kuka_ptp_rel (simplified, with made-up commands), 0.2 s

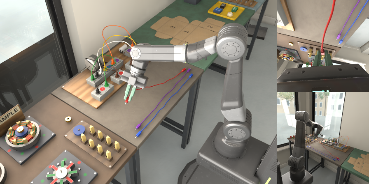R joints -19 22 79 32 69 83, 512 216 965, 3 53 -85, -95 -25 -19, 11. Torso joints 305. Base. Camera -49 845 1839, 44 -55 -71, -80 -60 -3

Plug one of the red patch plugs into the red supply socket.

PTP_REL {A1 -1.21, A2 0.20, A3 -4.12, A4 -5.63, A5 2.29, A6 -1.94}
GRIP(0.0)
